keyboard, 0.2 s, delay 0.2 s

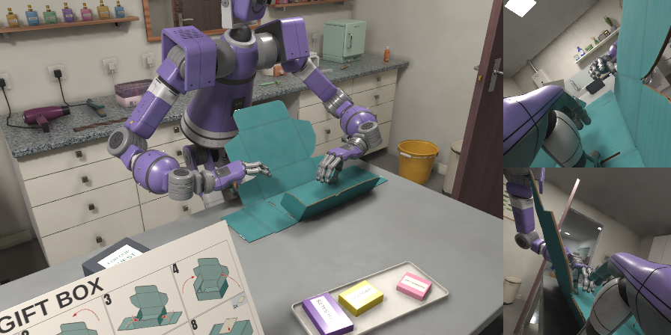R -19 569 1063, 58 68 44, 72 -68 11, 96, tips 15 -13 123, 21 106 124, 4 107 125, -13 107 122. L 218 601 1127, -43 82 -38, 62 57 54, 44, tips 16 -21 120, 21 -80 125, 4 -80 125, -12 -81 122. Base. Camera 1467, -1 44 90, 100 3 0

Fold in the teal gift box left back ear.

R> d21 r8 s22 q2 L> z20
